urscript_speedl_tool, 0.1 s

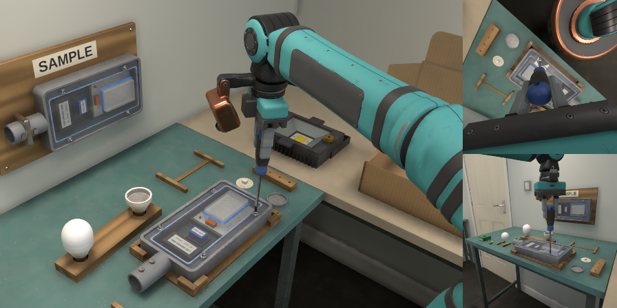R 88 535 839, 0 100 0, 24 0 -97, 31. Camera 751, 3 55 83, 100 -5 0

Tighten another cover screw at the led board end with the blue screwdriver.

speedl(in_tool([-0.003, -0.001, 0.018, 0.01, 0.00, -1.92]), a=5)
rq_move(204)
